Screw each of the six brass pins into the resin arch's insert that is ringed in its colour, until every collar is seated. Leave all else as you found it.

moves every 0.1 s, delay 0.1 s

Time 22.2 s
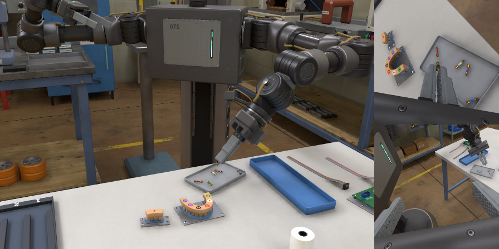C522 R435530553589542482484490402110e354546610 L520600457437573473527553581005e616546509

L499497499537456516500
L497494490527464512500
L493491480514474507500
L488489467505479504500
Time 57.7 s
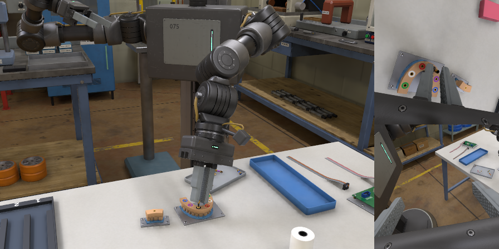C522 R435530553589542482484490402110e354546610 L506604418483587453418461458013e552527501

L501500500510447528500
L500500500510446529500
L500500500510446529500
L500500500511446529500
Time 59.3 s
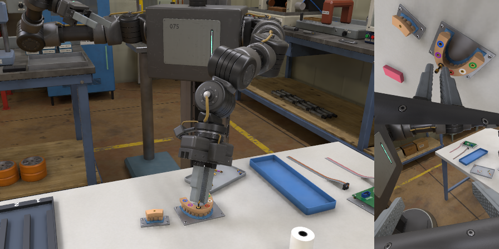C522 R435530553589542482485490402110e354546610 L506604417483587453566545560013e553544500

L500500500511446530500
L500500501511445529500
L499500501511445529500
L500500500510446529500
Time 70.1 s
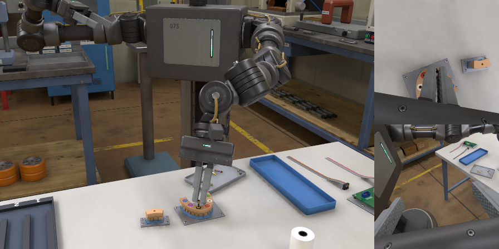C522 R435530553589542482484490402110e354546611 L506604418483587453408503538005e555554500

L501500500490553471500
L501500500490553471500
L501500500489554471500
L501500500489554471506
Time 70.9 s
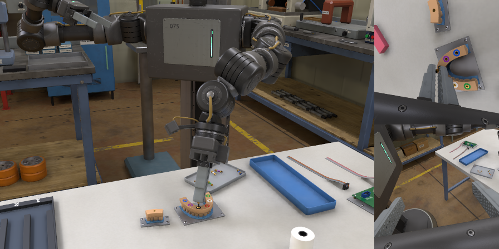C522 R435530553589542482485490402110e354546611 L506604418483587453533550580006e554546500

L501501499490554471500
L500501499490554471500
L500501499490553471500
L500501500489553471500
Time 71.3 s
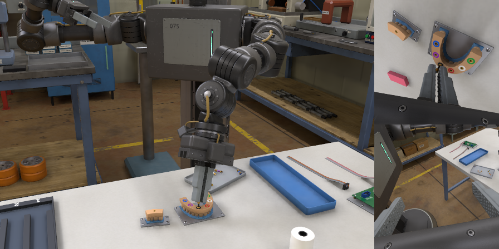C522 R435530553589542482485490402110e354546611 L506604418483587454594528518005e552542500

L500502500489554471500
L500502500490554471506
L500501499490554471500
L501501499490554471500
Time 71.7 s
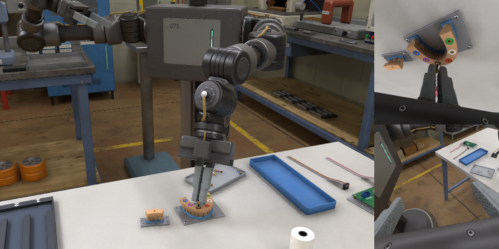C522 R435530553589542482485490402110e354546611 L506604418483587453585488448005e553539500

L501501499490554471500
L501501499489554471500
L500501499489554471500
L500501499489554471500
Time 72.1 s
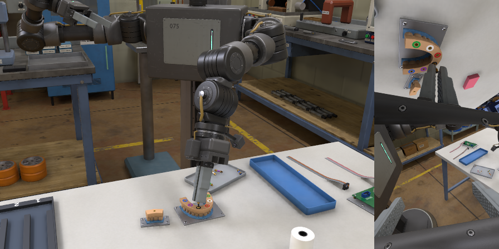C522 R435530553589542481484490402110e354546611 L506604418483587453530459414006e553536500

L500501499489554470500
L500502500489555470500
L499502500490554471500
L499502500491551473510
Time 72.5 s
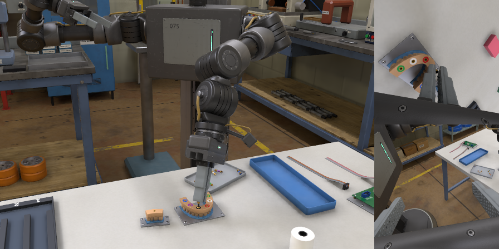C522 R435530553589542482485490402110e354546611 L507603418483587453451451428005e553531500

L499503500494535481507
L500503500497517491500
L499500500499505498500
hold
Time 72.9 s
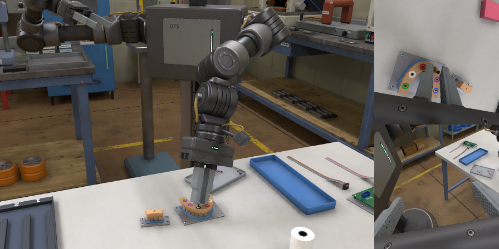C522 R435530553589542482484490402110e354546611 L507604418483587454417462459013e552528501

hold
L500500500
hold
hold
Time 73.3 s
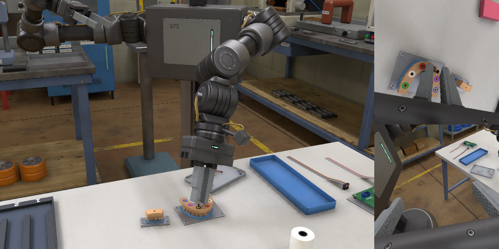C522 R435530553589542482485490402110e354546611 L506604418483587453417462459013e552528501

hold
L500487500
L500477500500497501500
L500478500504480510500
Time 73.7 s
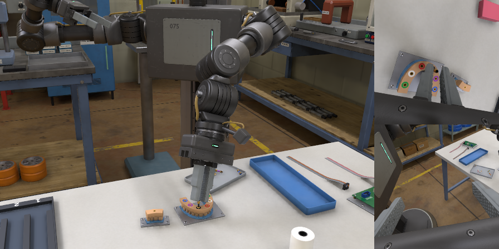C522 R435530553589542482484490402110e354545611 L506600417483587453418461458013e552525501

L500489501508461521500
L500497500510449528500
L501499501511450528500
L503498507512466523500
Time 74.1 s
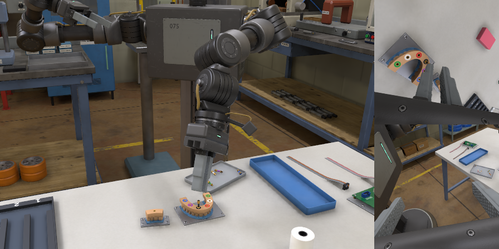C522 R435530553589542482484490402110e354546611 L506597418483587453461451423013e553526501

L505498516513486519500
L509499524513499516500
L510502531514504516500
L511505536514504515500
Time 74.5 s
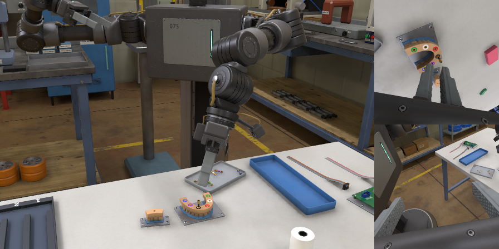C522 R435530553589542482485490402110e354546611 L509597426467588467490461408013e568527499

L511506539514504515500e552507501
L510508541515504515500e548511503
L509509541515504515500e544514505
L508511539516504514500
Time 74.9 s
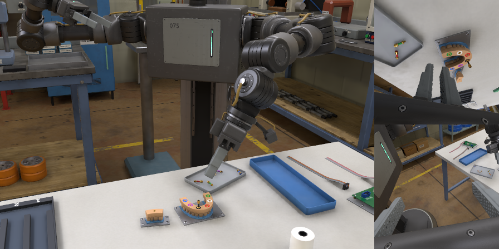C522 R435530553589542482484490402110e354545611 L513599439451586483492476403013e583530499

L505512535516505514500
L500513528516505513500
L497513521515505512500
L497509511510503508500
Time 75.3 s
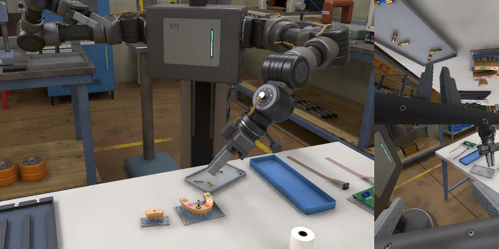C522 R435530553589542482484490402110e354545611 L514604452435576505489497401013e595539501

L498504505
hold
hold
hold
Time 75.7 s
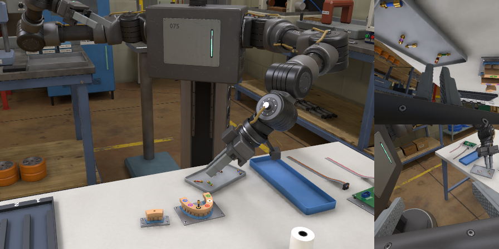C522 R435530553589542482485490402110e354545611 L514605453433574508488500401013e595541501

L493503501
L487506502500500501500
L483509503
L485510502
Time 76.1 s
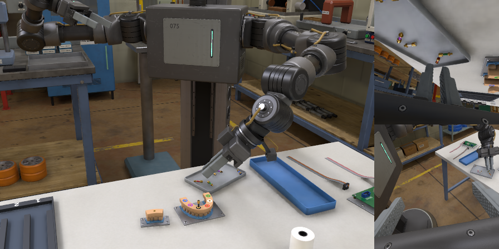C522 R435530553589542482485490402110e354545611 L510607453432573508488500401013e592542500

L491511502
L497510501
L500507500
L500505500
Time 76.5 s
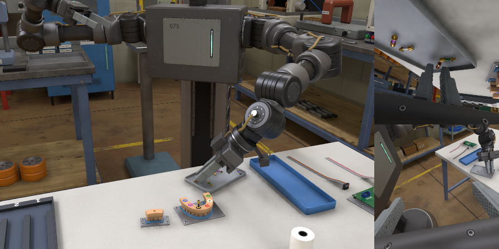C522 R435530553589542482485490402110e354545611 L507611454432573508488500401013e591545500

hold
hold
L500501500500500500496
hold
L500501500500500500496
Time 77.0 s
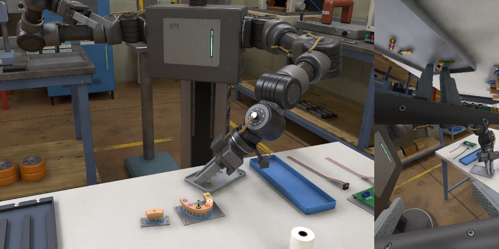C522 R435530553589542482485490402110e354545611 L507611454432573508488500401013e590545500

L500501500500500500497
L500501500500500500497
hold
hold
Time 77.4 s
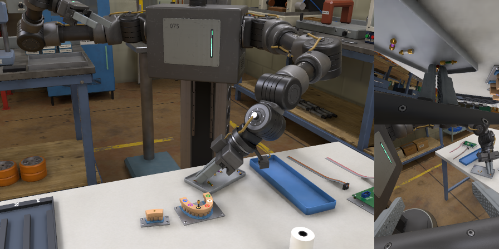C522 R435530553589542482484490402110e354545611 L507611454432573508488500401005e591545500

hold
L500495500
L500489500
L500478500
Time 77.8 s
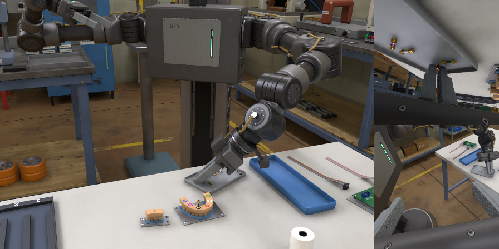C522 R435530553589542482484490402110e354545611 L507610454432573508488500401005e591544500

L500473500503497500500
L500478500516483498500
L500490501531468496500
L500497500540458495500
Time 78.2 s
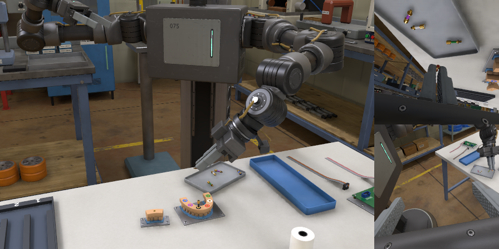C522 R435530553589542482485490402110e354545611 L507602454432573508508519402005e591541500

L500498500543455495500
L501497500542454495500
L500498501542455495500
L500498500542455495500
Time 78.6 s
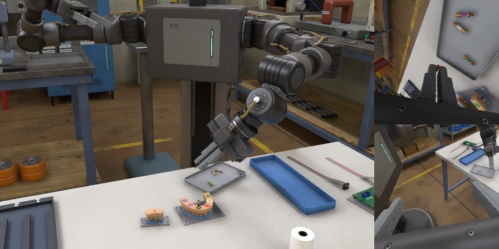C522 R435530553589542482485490402110e354545611 L507601454432573508555558439005e590545500

L500498500543454495500
L500498500542455494500
L500498500543454494500
L500498500542455495500e498502500
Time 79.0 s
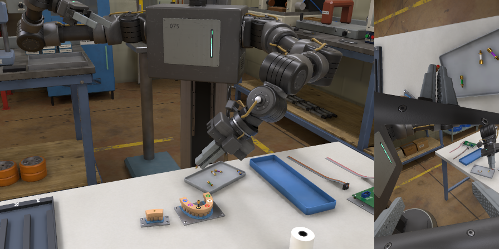C522 R435530553589542482485490402110e354545611 L507600454432573508572564528005e588550500

L500498500543454495500e500499500
L500497500542455495500e501496500
L500497501543454495500
L500498501543454495500e500500499
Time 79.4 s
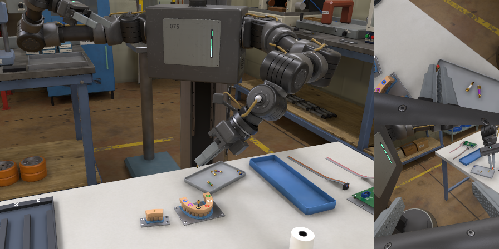C522 R435530553589542482485490402110e354546610 L507600454432573508543531585005e588549500

L500498498540456495500e501496500
L502493487524464498500
L504490475507474499500
L506489461496479500500
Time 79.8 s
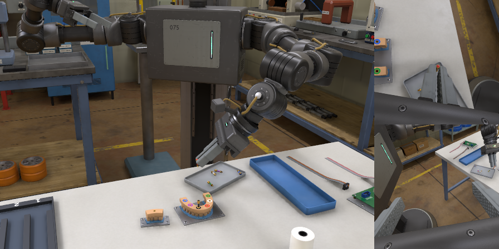C522 R435530553589542482484490402110e354546610 L508597450432573501489489599005e590549500

L507492451494480501500
L507495445493481501500
L507498444493481501500
L506504452493481502500
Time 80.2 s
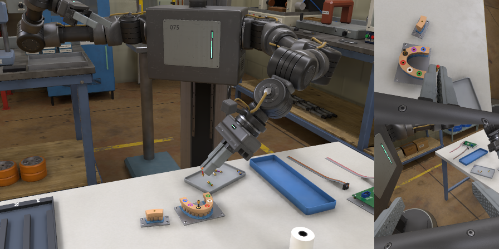C522 R435530553589542482484490402110e354546610 L510595430434572478465496594005e586548499

L506510463493481502500
L504514479495487502500
L502515491
L500514498
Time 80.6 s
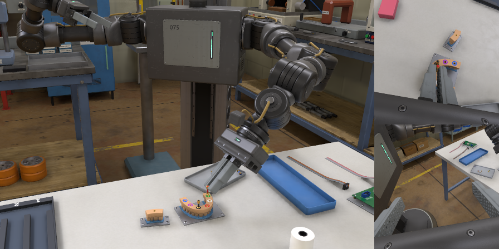C522 R435530553589542482485490402110e354546610 L512599420437568462449501586005e586553500

L500512500
L500507501
hold
hold
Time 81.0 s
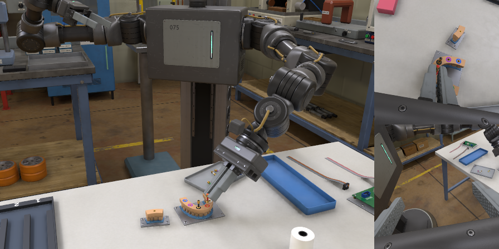C522 R435530553589542482485490402110e354546610 L512603420437568462449501586005e586555500

hold
L500500500
hold
L500502500
L500503500
L500504500
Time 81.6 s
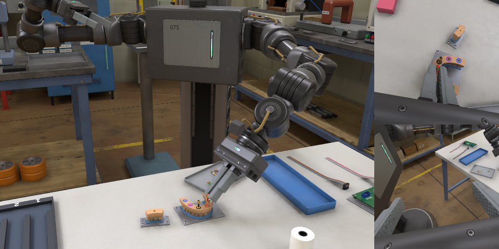C522 R435530553589542482484490402110e354546610 L512603420437568462449501586005e586555500

L500504500
L500503500
L500502500
hold
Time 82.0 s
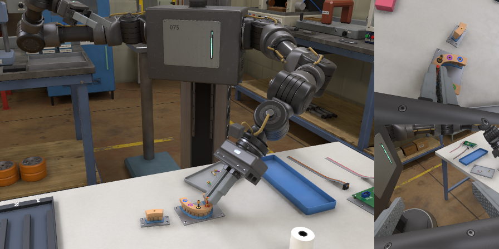C522 R435530553589542482484490402110e354546610 L512605420437568462449501586005e585556500

hold
hold
L500500500500500500510
L500500500500500500508
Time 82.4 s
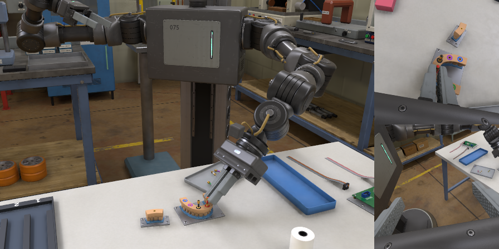C522 R435530553589542482485490402110e354546610 L512605420437568462449501586009e585556500

hold
hold
L500499500500499498500
L500499500500496493500
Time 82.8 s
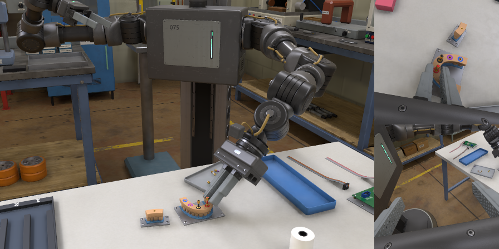C522 R435530553589542482485490402110e354546610 L512605420438568462449501586013e585556500

L499498500501494487500
L498498500501492484500
L498496499501491483500
L499498499501491482500
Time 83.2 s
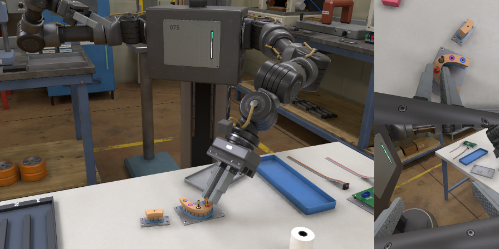C522 R435530553589542482485490402110e354546610 L512604420453578458443509582013e581552499

L499497499502491482500
L499497499502491482500
L499496500501492483500
L500497500500495488500
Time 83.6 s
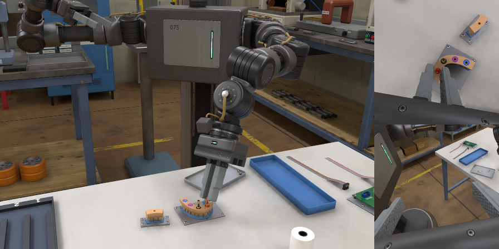C522 R435530553589542482485490402110e354546610 L511603419480587456437523574013e562543499

L500499500
hold
hold
hold
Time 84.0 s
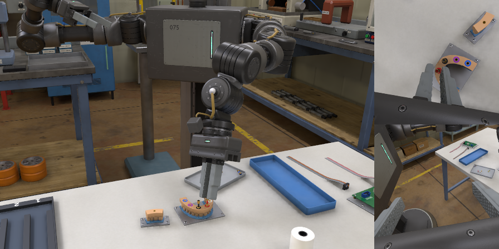C522 R435530553589542482485490402110e354546610 L511603419485588455437526573013e558541499

L500500501501500500500
hold
L501501500
L501502500500500500497
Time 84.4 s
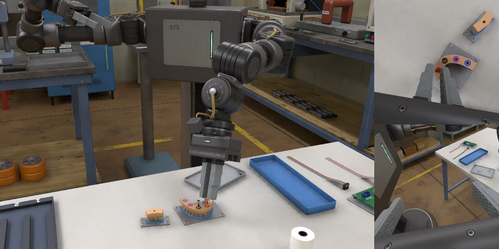C522 R435530553589542482484490402110e354546610 L511603419485589456437526573013e557541499

L500502500500501500497
L500500500500502499500
L500500500500501499497
hold
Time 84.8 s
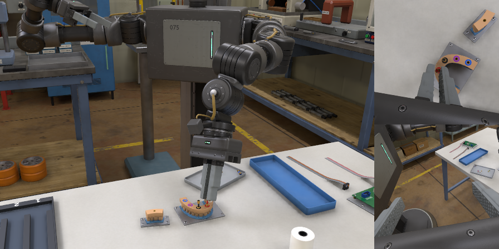C522 R435530553589542482484490402110e354546610 L511603420485589456438526574006e556541499

L501499500499500500500
hold
L501499500500500500497
hold
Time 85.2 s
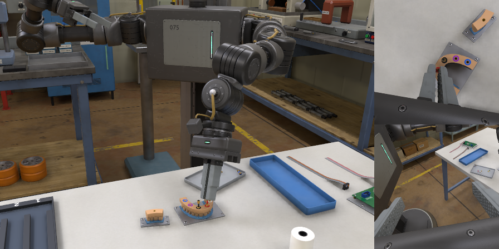C522 R435530553589542482484490402110e354546610 L511603420485588456438526574005e558541499

L501500499
L501500499499500500506
hold
hold
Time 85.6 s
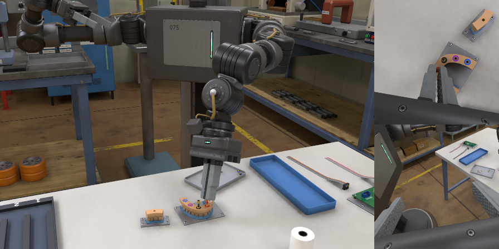C522 R435530553589542482485490402110e354546610 L511603420484589456438526574005e557541499

L500500499496519490500e499494499
L500500499493539480500
L501500500491551474500
L501501500491553473500
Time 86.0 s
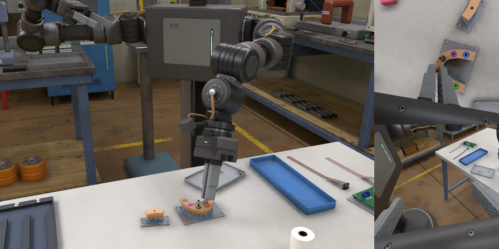C522 R435530553589542482485490402110e354545611 L511603420485589456479540589006e557539499

L501501499491553473500
L500501499491553473500
L500501500491553474500
L500502500491553474500
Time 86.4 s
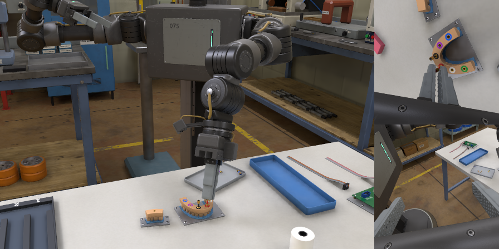C522 R435530553589542482485490402110e354545611 L511603419485589456547545576006e556536499

L500502500491553474500e502487501
L500502500491553474500
L500502501491553473500
L501502501491553473500
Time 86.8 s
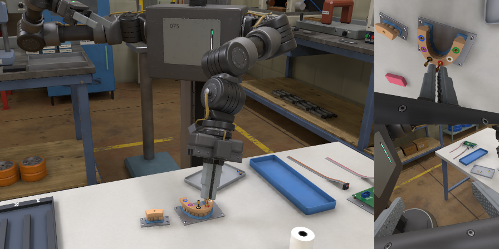C522 R435530553589542481484490402110e354545611 L511603419485588456595526518005e557531500

L501502500491553473500
L501502500492552474500e499496501
L501502500492552474500
L501502500492553473500e501501501
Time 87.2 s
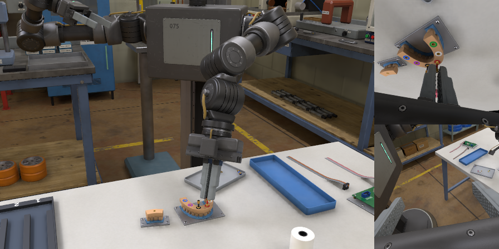C522 R435530553589542481484490402110e354546611 L511603419485588456586490450005e556527500

L501502500491553473500e500502500
L501502500491553473500e501503500
L501502500491553473500e500501500
L501502500491553473500e500501500
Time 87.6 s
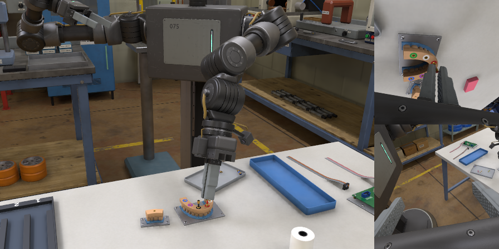C522 R435530553589542482485490402110e354546610 L511603420484588456515458410006e556527500

L501502499491552473500
L501502499491552473500
L501502500491553473500
L501502500492550475510
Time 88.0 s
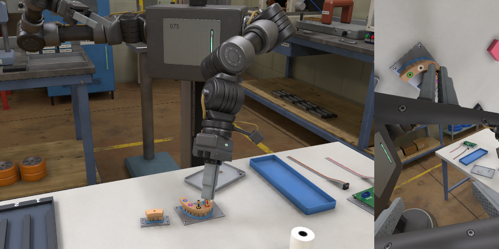C522 R435530553589542482485490402110e354546610 L511603420485588455440456433006e555524501

L501502500495534483506
L501502500498517492500
L500501499499505498500
hold
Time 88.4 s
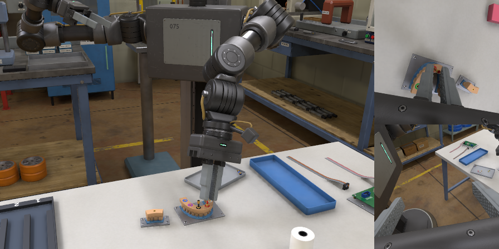C522 R435530553589542482485490402110e354546610 L511604420485589456417465458012e554522502

hold
hold
hold
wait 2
L500500501504479510500
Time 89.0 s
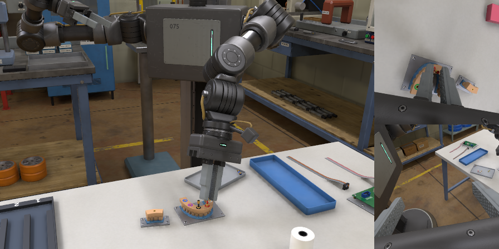C522 R435530553589542482485490402110e354546610 L511603419485588456417464458012e554522502

L500500501507459520500
L501500500509446527500
L501500500509445527500
L501500500509445527500
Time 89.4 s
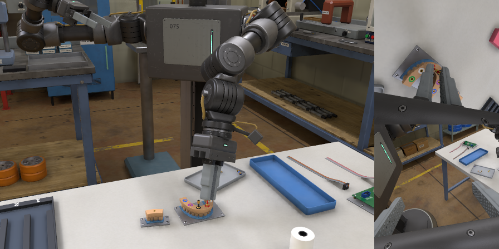C522 R435530553589542482484490402110e354546610 L511603419485588456460454421012e556526500

L499500500509445528500
L500500500509445528500
L500500500509445528500
L501500500510445527500
